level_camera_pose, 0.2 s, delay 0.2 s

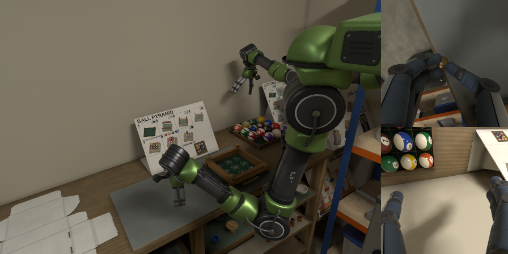R 276 452 1400, -35 94 -1, -77 -30 -56, 126, tips 0 -75 146, 12 74 147, -12 74 147. L -87 628 702, 0 100 0, -9 0 100, 4, tips 0 10 143, 12 -12 145, -12 -10 145. Base. Camera 741, -3 43 90, 100 8 0
R569613600465594499423470444126t500500500i500500500m500500500 L478657425500600500491500600004t500500500i500500500m500500500 B500500500

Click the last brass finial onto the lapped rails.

L501654441500600500517500599000t500484492i500517493m500513494
